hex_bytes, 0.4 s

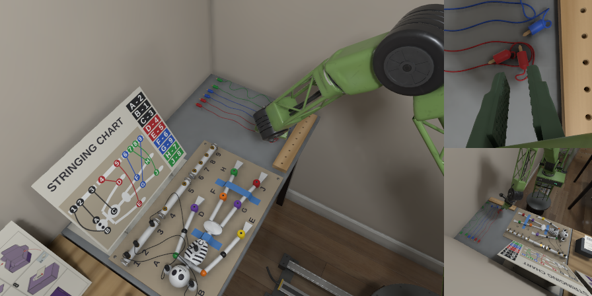R 191 920 771, 19 83 53, 94 0 -34, 21. Base. Camera 979, 0 80 60, 100 0 0

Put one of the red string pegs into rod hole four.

8568409877F28E77F9CCE800800800
